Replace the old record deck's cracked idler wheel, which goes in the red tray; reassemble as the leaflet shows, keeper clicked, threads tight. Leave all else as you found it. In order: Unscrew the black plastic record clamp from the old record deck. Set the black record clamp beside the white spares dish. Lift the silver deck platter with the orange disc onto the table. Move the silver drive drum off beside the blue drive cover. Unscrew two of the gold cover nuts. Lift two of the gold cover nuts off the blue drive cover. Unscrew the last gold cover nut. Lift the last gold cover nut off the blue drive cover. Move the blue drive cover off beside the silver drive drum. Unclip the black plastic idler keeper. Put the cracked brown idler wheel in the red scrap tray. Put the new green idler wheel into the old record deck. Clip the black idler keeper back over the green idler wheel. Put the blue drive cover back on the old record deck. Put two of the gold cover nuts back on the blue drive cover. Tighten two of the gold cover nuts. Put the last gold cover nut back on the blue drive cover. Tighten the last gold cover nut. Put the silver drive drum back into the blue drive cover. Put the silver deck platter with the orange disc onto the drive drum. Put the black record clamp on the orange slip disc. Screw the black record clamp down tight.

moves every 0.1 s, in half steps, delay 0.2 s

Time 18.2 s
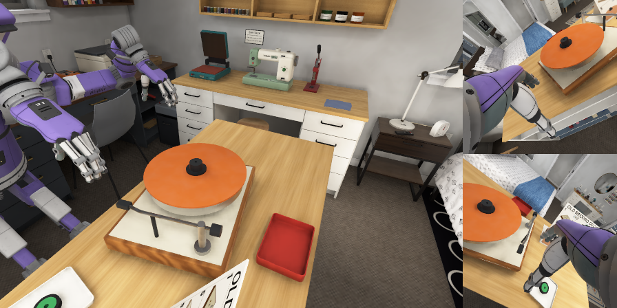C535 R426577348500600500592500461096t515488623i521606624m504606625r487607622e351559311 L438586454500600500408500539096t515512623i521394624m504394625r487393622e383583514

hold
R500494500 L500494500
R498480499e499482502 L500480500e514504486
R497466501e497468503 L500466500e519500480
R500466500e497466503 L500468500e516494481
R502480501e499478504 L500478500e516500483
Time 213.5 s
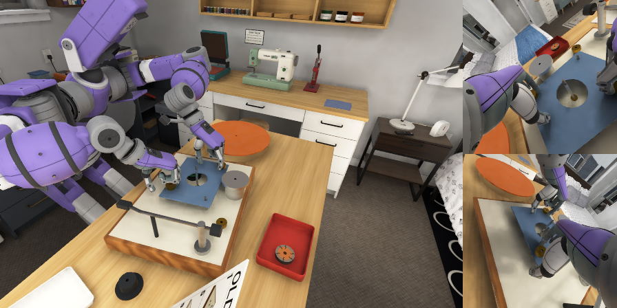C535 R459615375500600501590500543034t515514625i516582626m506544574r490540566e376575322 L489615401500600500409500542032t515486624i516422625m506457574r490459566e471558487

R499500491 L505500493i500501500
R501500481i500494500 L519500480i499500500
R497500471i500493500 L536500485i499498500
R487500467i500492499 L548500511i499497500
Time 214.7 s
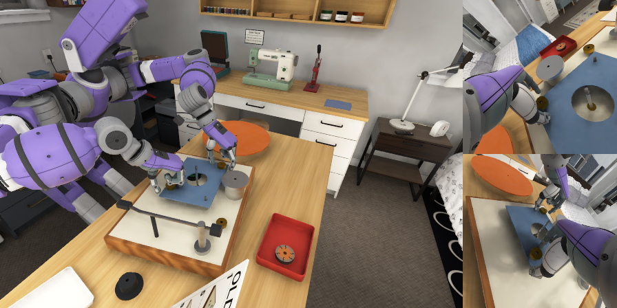C535 R463615376500600500589500546032t515514625i515578626m506544574r490540566e381575323 L498615402500600500409500542032t515486624i515421625m506457574r490459566e471560488

R500500500500462500500
R500502500500470500500e509494499
R500500500500480500500 Le499496497
hold
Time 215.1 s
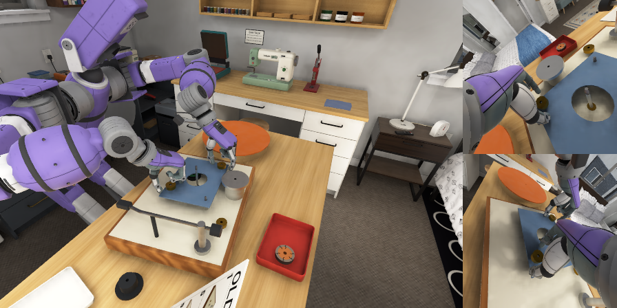C535 R463615376500600500575500566032t515514625i515579625m506544574r490540566e383575323 L498615401500600500409500542032t515486624i515421625m506457574r490459566e471560488

hold
hold
hold
Lt500495500i500505500
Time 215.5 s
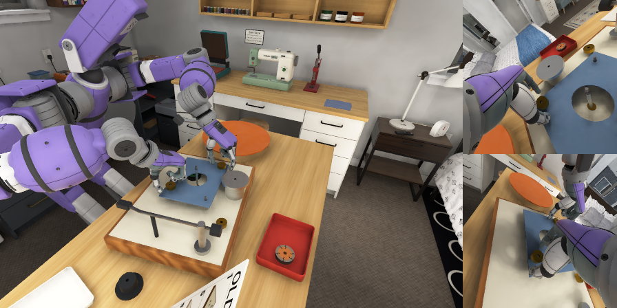C535 R463615376500600500571500571032t515514625i515579625m506544574r490540566e383574323 L498615401500600500409500542032t515486624i515421625m506457574r490459566e471560488

hold
Lt500495500i500505500
Lt500496500i500505500
Lt500496500i500505500
Lt500496500i500505500
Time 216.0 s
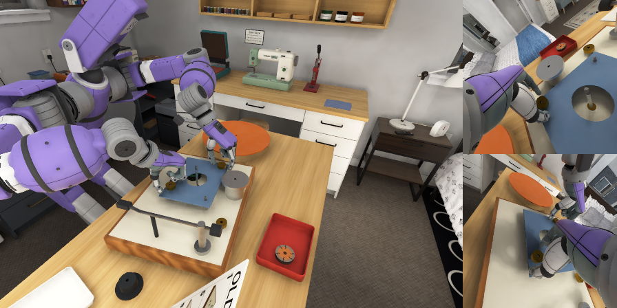C535 R463615376500600500571500571032t515514625i515579625m506544574r490540566e383574323 L498615401500600500409500542024t515481624i515426625m506457574r490459566e471560488

Lt500496500i500505500
Lt500496500i500505500
Lt500496500i500505500
Lt500496500i500505500
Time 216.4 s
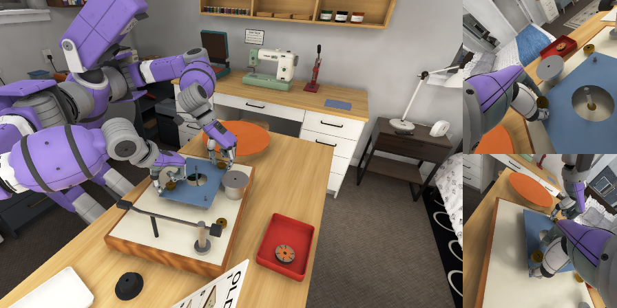C535 R463615376500600500571500571032t515514625i515579625m506544574r490540566e383574323 L498615401500600500409500542017t515476624i515432625m506457574r490459566e471560488

Lt500496500i500501500
Lt500496499i501506498
Lt501488497i502513496m500500498r500500498
Lt501482494i503520493m500500497r500500497
L500500500500508500500t501481494i503520493m500500497
L500500500500522500500t501480494i503520493m500500497r500500497
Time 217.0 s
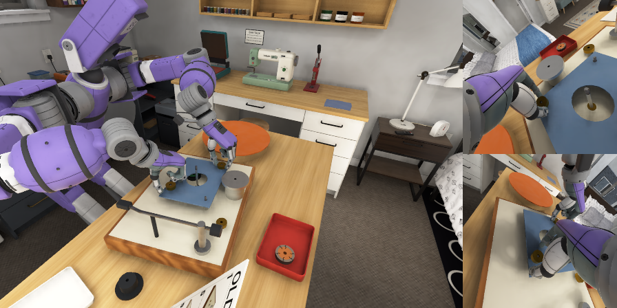C535 R463615376500600500571500571032t515514625i515579625m506544574r490540566e383574323 L498615401500600500409500542012t515473624i515436625m506456573r490459565e471560488

L500498500500532500500m500500497r500500497
L500498500500534500500m500500497
L500500500500534500500m500500497r500500497
L500500500500536500500e502508522
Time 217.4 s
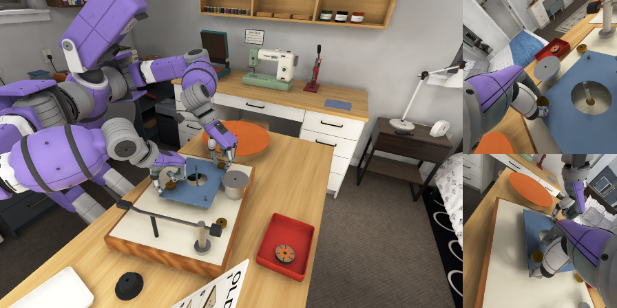C535 R463615376500600500571500571032t515514625i515579625m506544574r490540566e383574323 L498615401500600500417500556011t516472624i515436625m507456569r490459561e472562492

Re500504500 L500498500500536500500m500500497r500499497
L500500500500536500500
L500500500499536502500t498481494m500500497r500499498
L500498500499536502500e500512511
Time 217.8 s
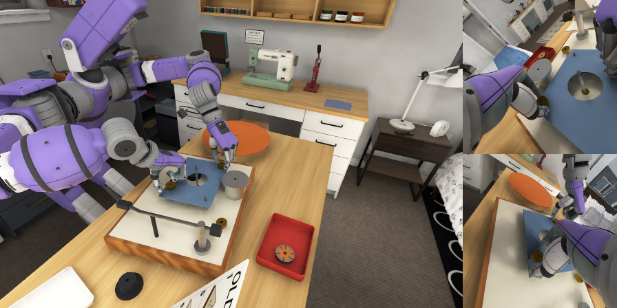C535 R463615376500600500571500571032t515514625i515579625m506544574r490540566e383574323 L499615402500600500435500576011t518472624i515436625m507456566r490459558e472564495

L500500500498536499500
L498500499498536499500t497481494m500499499r500499499
L498498499500534500500
L498500499500536500500
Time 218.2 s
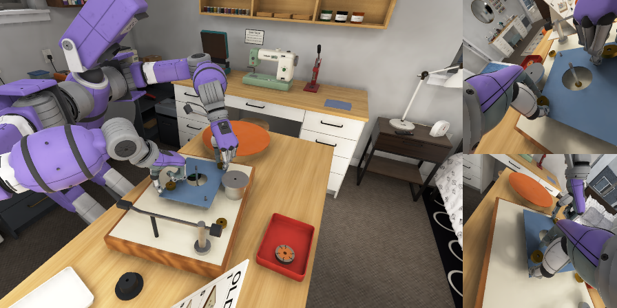C535 R463615376500600500571500571032t515514625i515579625m506544574r490540566e383574323 L499615402500600500457501590011t519472624i515436625m507456563r490458556e473567497

L498500499500532500500
L500500500500492500500t494481494i504521493
hold
hold
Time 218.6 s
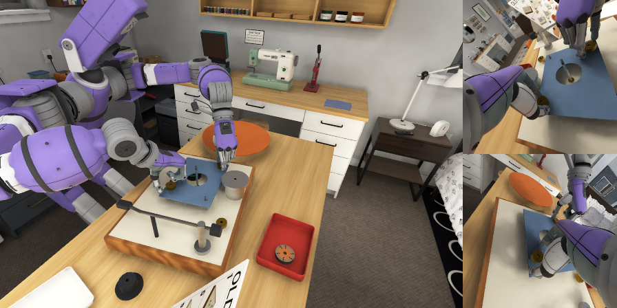C535 R463615376500600500571500571032t515514625i515579625m506544574r490540566e383574323 L499615401500600499476501597012t520472624i515436625m507455563r490457555e473570497

L500500500
hold
Lt496487496i502515495
Lt499496499i501504499
Lt500501500i500499500
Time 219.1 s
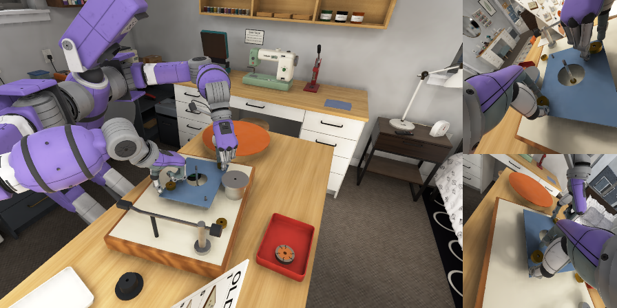C535 R463615376500600500571500571032t515514625i515579625m506544574r490540566e383574323 L498615401500600500468501595012t518473624i516436626m507455563r490457555e473569497

Lt500501500i500499500
Lt499502500i500498500
Lt499502500i500498500
Lt499506500i500493500m500501502r500501502
Lt498511500i500489500m500501506r500501505
Li500490500r500502508
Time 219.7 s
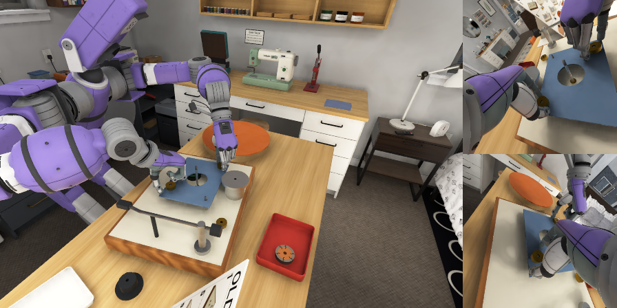C535 R463615376500600500571500571032t515514625i515579625m506544574r490540566e383574323 L498615401500600500468501595017t518476624i516432626m507455563r490457556e473569497

Lt498506500m499500506r500502506
Lm499500506r500501505
hold
L500498500m500500503r500500502
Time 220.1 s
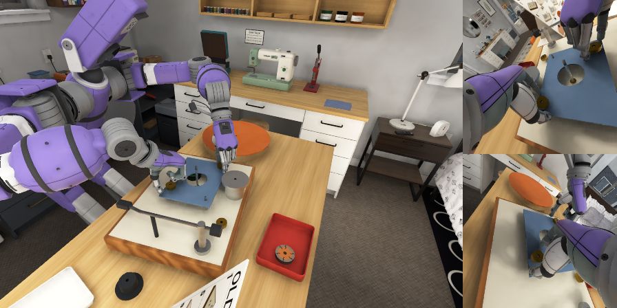C535 R463615376500600500571500571032t515514625i515579625m506544574r490540566e383574323 L498615401500600500468500595032t516486624i515421626m506456570r490460563e473569497

hold
hold
hold
Rt500504500i500497500 L500496500
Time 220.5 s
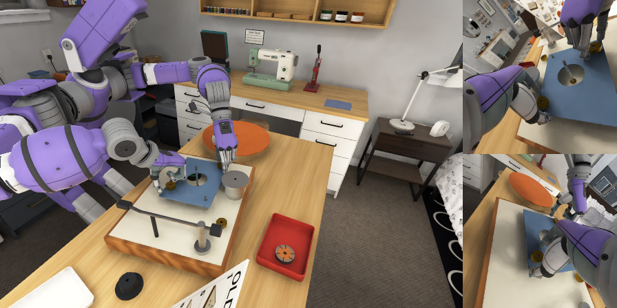C535 R463615376500600500571500571032t515514625i515579625m506544574r490540566e383574323 L498615401500600500468500595032t516486624i515421626m506456574r490460566e473569497

R500500500500502500500t500505500i500495500 L500490500
R500500500500514500500t500505500i500495500 L500478500
R500500500500528500500t500505500i500495500 L499468502
R500500500500534500500t500504500i500495500 L501458507
R500500500500536500500t499504500i500495500 L504452517500502500500
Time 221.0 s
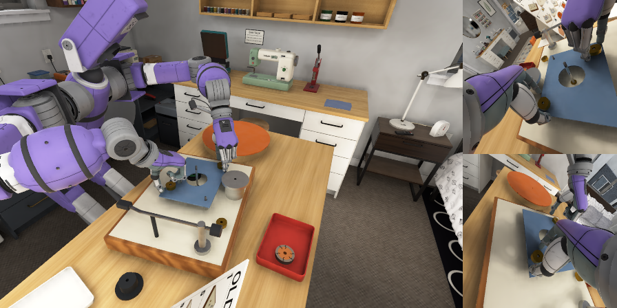C535 R463615376500600500576500566025t516519625i515574626m506544574r490540566e382574323 L498612401500600500468500595032t516486624i515421626m506456574r490460566e473567497

R500500500500536500500t499504500i500494500 L502450533500508500500
R500500500500534500500t500505500i500494500 L498452549500514500500e493480538
R500500500500534500500t500505500i500494500e500496500 L491462561500522500500
R500500500500536500500t500505500i500494500 L484468571502526501500
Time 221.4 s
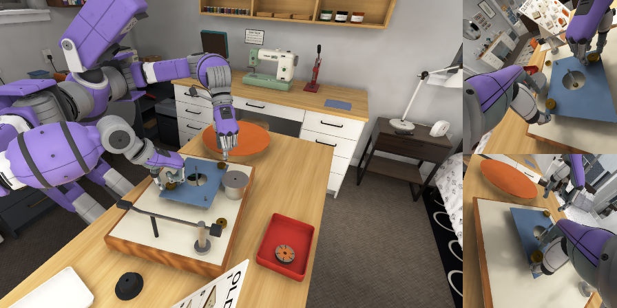C535 R463615376500600500590500544017t515524625i515568626m506544574r490540566e381574323 L499602406501600499472501596032t516486624i515421626m506456574r490460566e472563502

R499498502498534499500t500501499i500498499 L480476572500526500500
R499502502500534500500t501509498i501492498m500500499r500500499 L478488571501524503500
R500500500500534500500t502516496i502484495m500500497r500500497 L481492557501520503500
R501500498500536500500t503521494i503479493 L485494542502516501500
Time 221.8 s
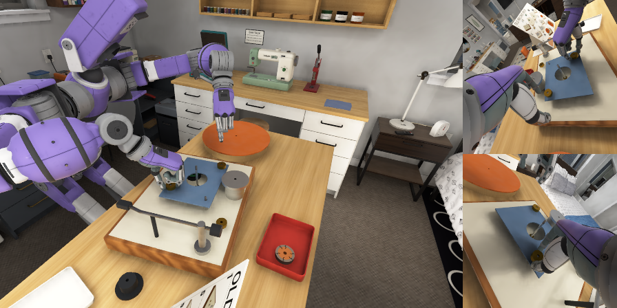C535 R463615376500600500598500519013t514526625i515565626m506544574r490540566e382573323 L495596421501600499490501599032t516486624i515421626m506456574r490460566e469564515

R501500498500536500500m500500497r500500497 L491498522
R498500499500536500500m500500497r500500497 L497500507
R499500497500534500500t505521493i503481493m500500497
R499500497499534502500t506520494m500500497r500501497e527488507
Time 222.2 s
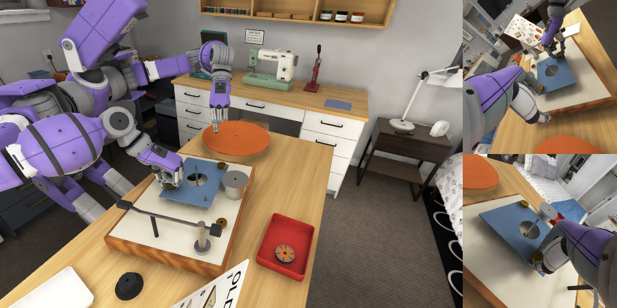C535 R463615376500600500600500493011t513528624i515564625m507544570r490540562e386573324 L492594429501600500499500600032t516486624i515421626m506456574r490460566e468565519

R498500499497526501500
R498500499498518499500t507520494m500500497r500501497
R499500497500512500500
R498500499500498500500m500500497r500501498
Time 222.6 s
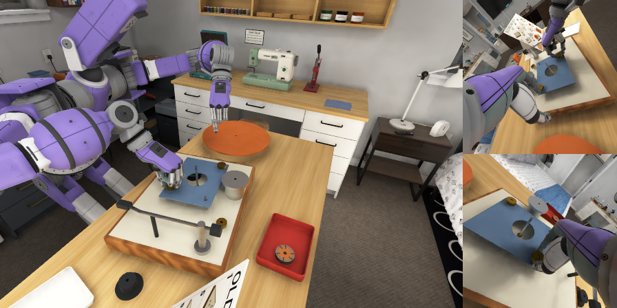C535 R463615376500600500596500472011t512528624i515564625m507544567r490541559e391571325 L493594429500600500499500600032t516486624i515421626m506456574r490460566e468564519

hold
hold
Rt507520494m500501499r500501499
hold
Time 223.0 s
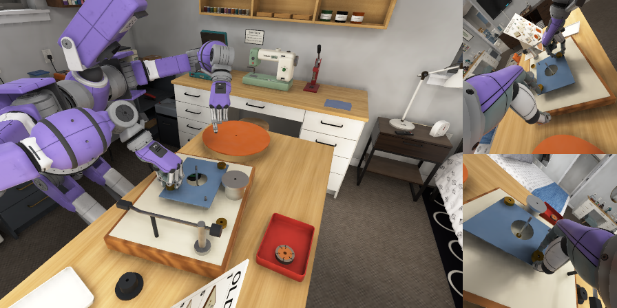C535 R463615376501600500596499472012t512528624i515564625m507545563r490543556e390571325 L492594429500600500499500600032t516486624i515421626m506456574r490460566e468564519

Rt506516495i502484495
Rt503506499i501494499
Rt500499500i500501500m500499501r500499501
Rt500499500i500501500
R500500500t500498500i500501500
Rt500498500i500501500
Rt501495500i500505500m500500501r500500501
Rt502491500i500511499m500499505r500499505
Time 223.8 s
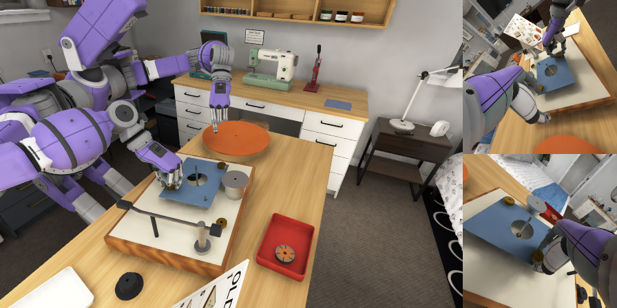C535 R463615376500600500596500472015t512525624i515567626m507544564r490542557e390571325 L492594429500600500499500600032t516486624i515421626m506456574r490460566e468564519

Rt502490500i500512499m500500506r500499505
Ri500508500m499500506r500499506
Rt501497500i500503500m499500505r500499505
Rt501499500
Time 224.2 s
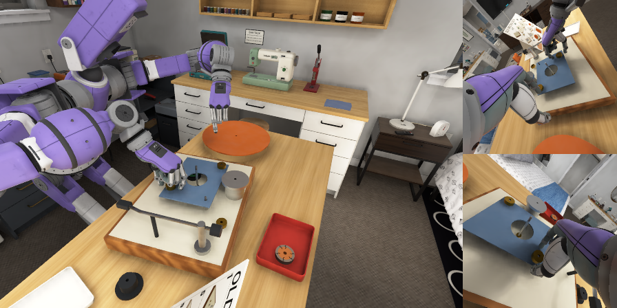C535 R463615376500600500596500472031t514515624i515579625m507544570r490541562e390571325 L492594429500600500499500600032t516486624i515421626m506456574r490460566e468564519

Rm500500502
Rm500500501
R500498500m500500501
hold
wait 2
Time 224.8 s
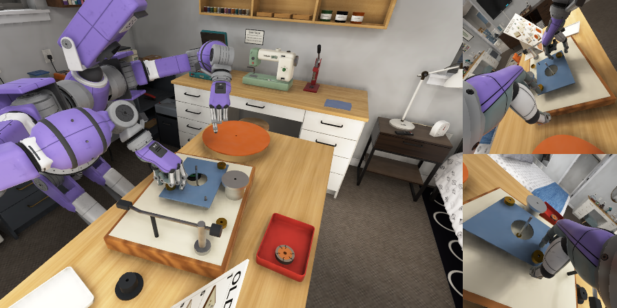C535 R463615376500600500596500472032t515514624i515580625m506543574r490540566e390571325 L492594429500600500499500600032t516486624i515421626m506456574r490460566e468564519

R501476498 L499498502500496500500
R503456497 L498496506500492500500
R515458491500496500500 L496496509500486500500
R530470480500492500500 L493500512500480500500
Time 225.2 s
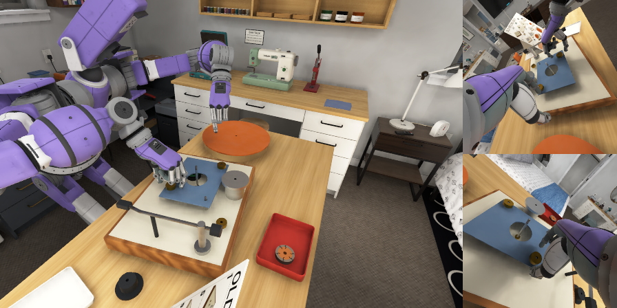C535 R464610376500600500596500472032t515514624i515580625m506543574r490540566e390570325 L492594429500600500496500600032t516486624i515421626m506456574r490460566e468564520

R551484465500488500500 L491500516500474500500
R568496454500486500500 L491500518500468500500
R582500447500482500500e520502508 L490500520500464500500
R586500442500480500500e529500508 L489500522500464500500
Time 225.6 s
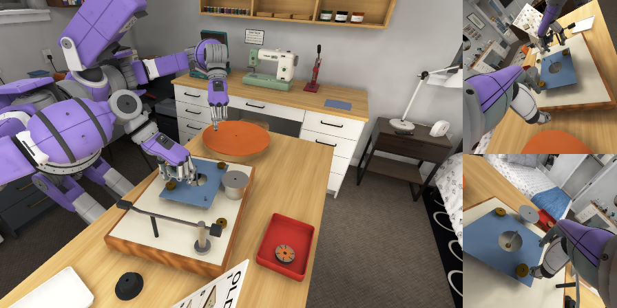C535 R474606369500600500598500480032t515514624i515580625m506543574r490540566e392570325 L491594433501600500477500597032t516486624i515421626m506456574r490460566e465562525

R587502440500480500500e537500511 L491498522500464500500
R583506443500482500500e542500515 L489502522499464502500
R574514450499484497500 L489500522500466500500
R556526462499488497500 L490500520500470500500
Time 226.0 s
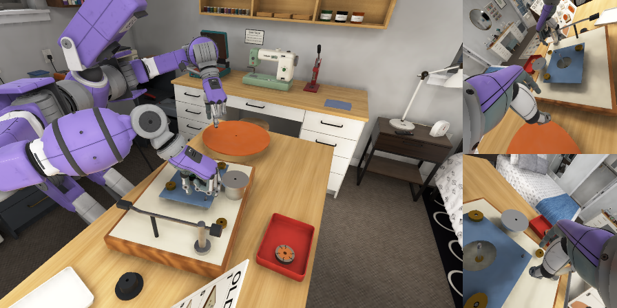C535 R492606357499600500600501494032t515514624i515580625m506543574r490540566e400569328 L488594437500600500452500588032t516486624i515421626m506456574r490460566e462560531

R535540477499492497500 L492500514500476500500
R517548490 L496500509500482500500e493488506
R506532496 L498500506
R501512498
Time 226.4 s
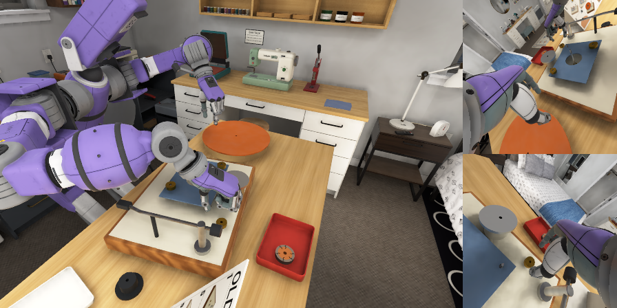C535 R501614351500600500600500501032t515514624i515580625m506543574r490540566e405573330 L487594441500600500436500577032t516486624i515421626m506456574r490460566e460558533

R498502499500500500500
hold
R500500500
R500502500
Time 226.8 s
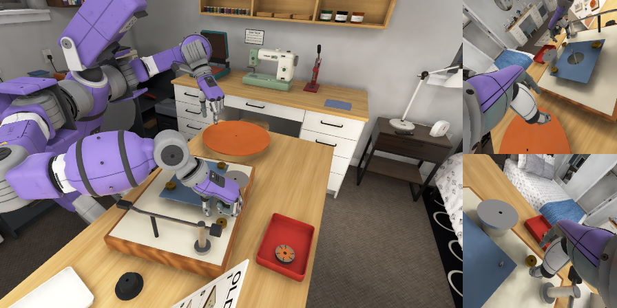C535 R501616351500600500600500501032t515514624i515580625m506543574r490540566e405573330 L487594441500600500436500576032t516486624i515421626m506456574r490460566e460557534

R500518500
R498536499
R498540499
R500532500
R499520502
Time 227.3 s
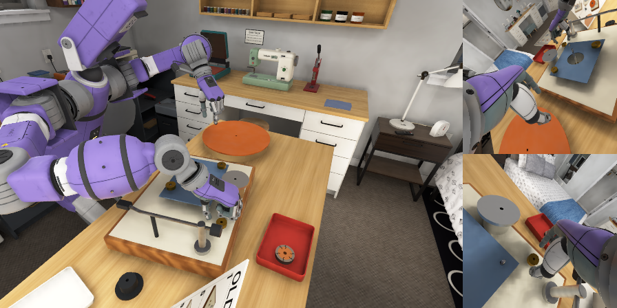C535 R500620351500600500600500501032t515514624i515580625m506543574r490540566e404576330 L487594441500600500436500577032t516486624i515421626m506456574r490460566e460557533

hold
hold
hold
Rt500505500i500495500
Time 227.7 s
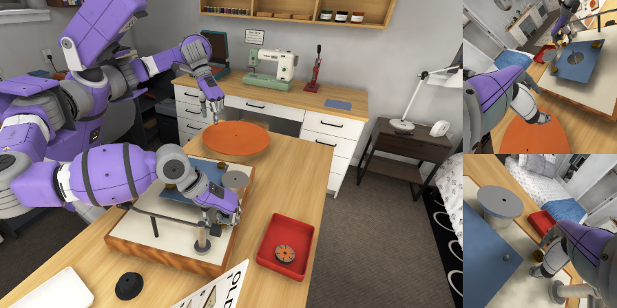C535 R500624351500600500600500501032t515514624i515580625m506543574r490540566e404577329 L487594441500600500436500577032t516486624i515421626m506456574r490460566e460557533

hold
Rt500505500i500495500
Rt500504500i500495500
Rt500504500
Rt500504500i500496500
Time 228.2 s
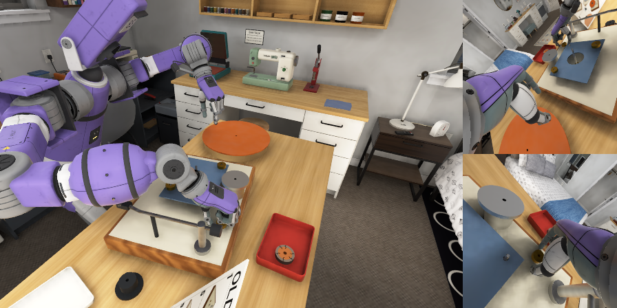C535 R500624351500600500600500501024t515520624i515574625m506543574r490540566e404577329 L487594441500600500436500577032t516486624i515421626m506456574r490460566e460557533

Rt500504500i500496500
Rt500504500i500496500
Rt500504500i500496500
Rt500504500i500496500
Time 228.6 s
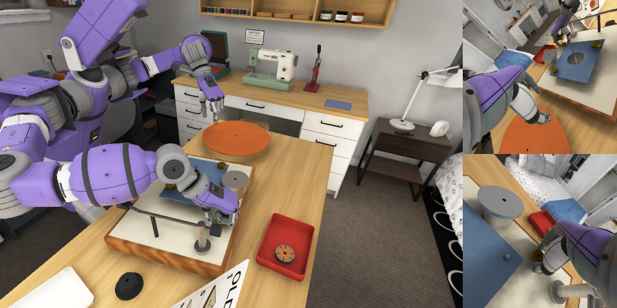C535 R500624351500600500600500501017t515524624i515569625m506543574r490540566e404577329 L487594441500600500436500577032t516486624i515421626m506456574r490460566e460557533

Rt500504500i500496500
Rt500499500i500495500
Rt500503499i500497499
Rt501508498i501493498m500500498r500500498
Rt501513497i501491497m500500497r500500497
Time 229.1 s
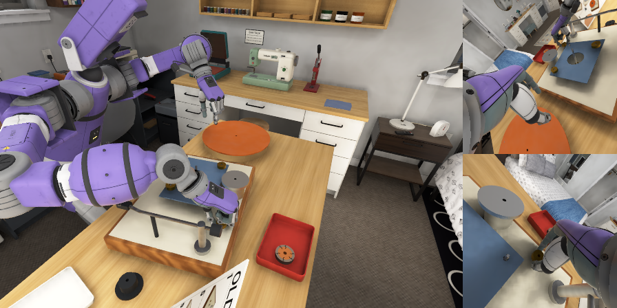C535 R500624351500600500600500501013t515526624i516565625m506543574r490540566e404577329 L487594441500600500436500577032t516486624i515421626m506456574r490460566e460557533

Rm500500497
R500486500i501490497m500500497r500500497
R500460500m500500497r500500497
R499442502m500500497
R494438509500498500500m500500497r500501497e500472500
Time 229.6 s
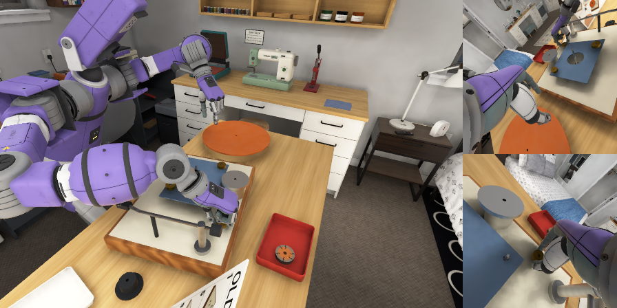C535 R500622351500600500600500501011t515528624i515565625m506544570r490540562e404575330 L487594441500600500436500577032t516486624i515421626m506456574r490460566e460557533

R484452519500492500500
R471470534500488500500m500500497r500501497
R462484547500484500500 L501496498500498500500
R457498554500480500500m500500497r500501498
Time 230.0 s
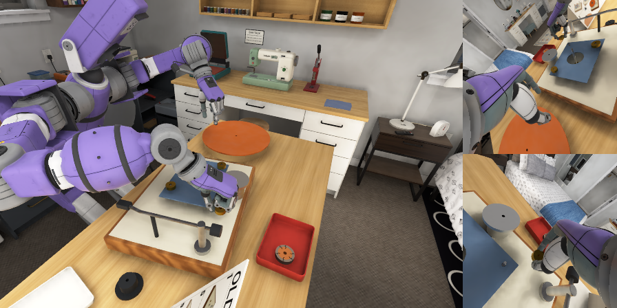C535 R498611354500600500600500504011t515528624i515565625m506544567r490541558e402571329 L487594441500600500436500577032t516486624i515421626m506456574r490460566e460558533

R463504548502482501500
R475508531502490501500
R488510514500496500500m500501499r500501499
hold
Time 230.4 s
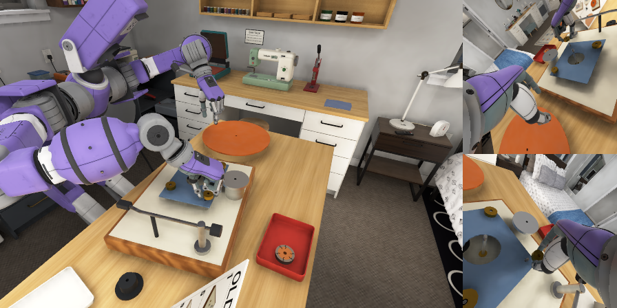C535 R490610364500600500599500517011t515528624i515565625m506544563r490542556e399572327 L487594441500600500435500576032t516486624i515421626m506456574r490460566e460558533

hold
R500500500501500503500
hold
hold
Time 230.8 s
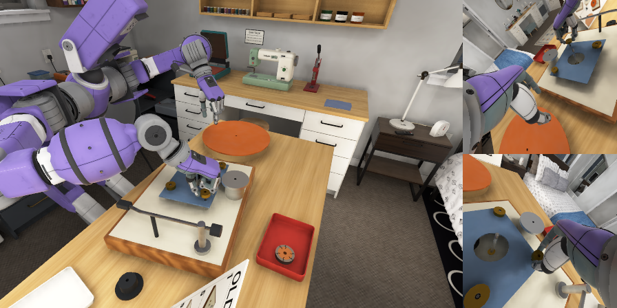C535 R489611365500600500598500518012t515528624i515565625m506545563r490543555e398572327 L487594441500600500435500576032t516486624i515421626m506456574r490460566e460558533

R502500501
hold
R502504501
R500508500
R500510500
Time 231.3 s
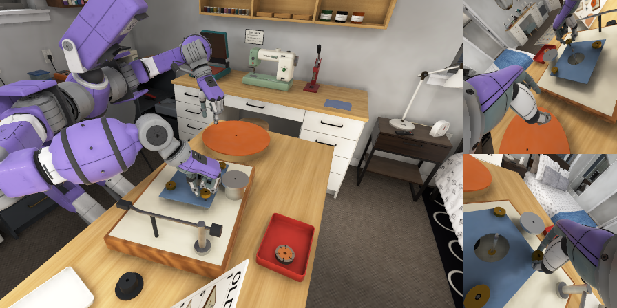C535 R489612365499600500598501518012t515528624i515565625m506545563r490543555e399573327 L487594441500600500435500576032t516486624i515421626m506456574r490460566e460558533

R500508500
R500508500
R499510502
R500508500
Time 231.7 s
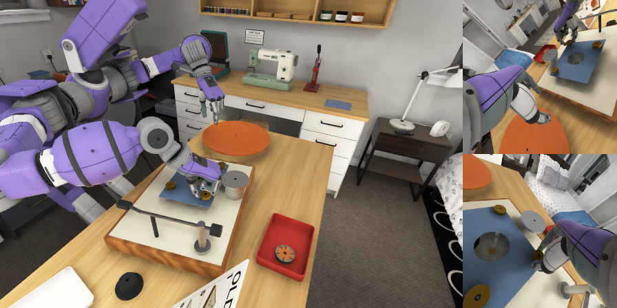C535 R489614365499600500598501518012t515528624i515565625m506545563r490543555e399573327 L487594441500600500435500576032t516486624i515421626m506456574r490460566e460558533

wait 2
Rt500509498i501493498
Rt500503499i500497499
Rt500499500i500501500
Rt500499500i500501500
Rt500498500i500502500
Rt500498500i500502500
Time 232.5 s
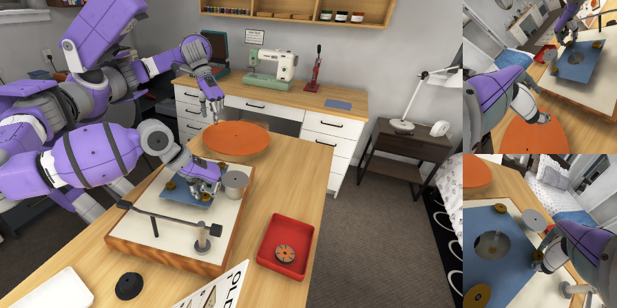C535 R489615365499600500598501518015t515526624i515567625m506545563r490543555e399574327 L487594441500600500435500576032t516486624i515421626m506456574r490460566e460558533

Rt500494500i500506500m500500502r500499502
Rt500489500i500511500m500499506r500499505
Ri500510500r500499506
Rm500500506r500499505
Rm500500506r500499505
